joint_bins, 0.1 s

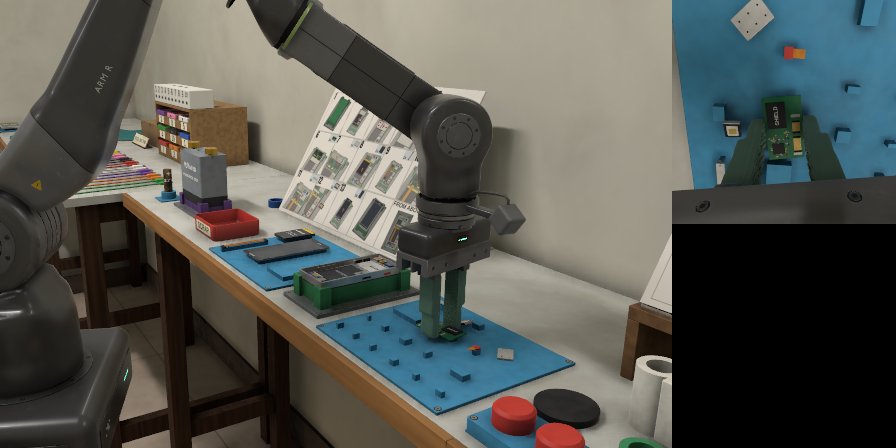R joints 3 40 84 0 56 54, 565 -94 18, 0 0 -100, -84 -54 0, 29. Torso joints 345. Camera 340 -779 333, 14 95 -27, 99 -14 0

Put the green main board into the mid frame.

128 127 128 128 129 128 63 128
